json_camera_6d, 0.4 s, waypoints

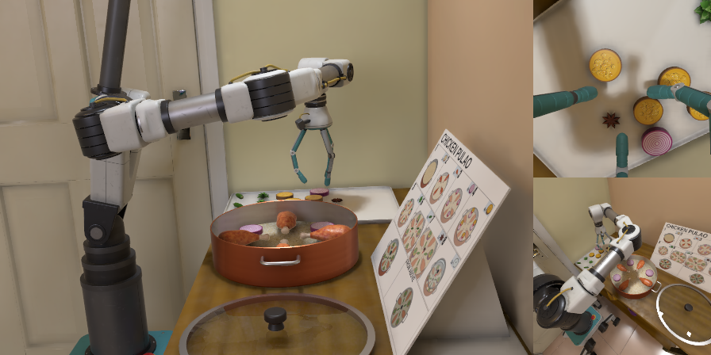R 145 3 1781, 7 96 28, -42 -23 88, 67, tips 0 -40 199, 35 20 200, -35 20 199. Base. Camera 549, -7 -97 -25
{"arm": {"position": [0.145, 0.003, 1.781], "rotation": [-0.904, 0.185, -0.385, -0.421, -0.227, 0.878], "gripper": 0.067, "thumb": [0.000, -0.040, 0.199], "index": [0.035, 0.020, 0.200], "middle": [-0.035, 0.020, 0.199]}, "base": [0.000, 0.000, 0.000]}

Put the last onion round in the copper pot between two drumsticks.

{"arm": {"position": [0.157, 0.015, 1.893], "rotation": [-0.980, 0.124, -0.154, -0.183, -0.269, 0.946], "gripper": 0.067, "thumb": [0.000, -0.041, 0.199], "index": [0.036, 0.021, 0.200], "middle": [-0.036, 0.020, 0.199]}, "base": [0.000, 0.000, 0.000]}
